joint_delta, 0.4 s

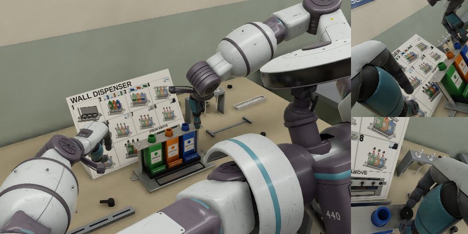R joints 153 21 -111 123 78 -91 127, 622 19 959, -1 -2 -100, 88 -48 1, 13, tips 22 36 153, 23 83 155, 8 56 78. L joints 101 115 -69 135 140 -22 -49, 514 389 1014, 40 -30 -87, -68 54 -50, 4, tips 21 -41 153, 24 -76 155, 8 -54 93. Torso joints 317. Base. Camera -383 575 1671, 77 -36 -52, -43 -90 -2

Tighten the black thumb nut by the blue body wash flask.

R463643522555379748056501t500500500i500499500m500500500 L498500501500499500501501t500499500i500500500m500500500 B500500500
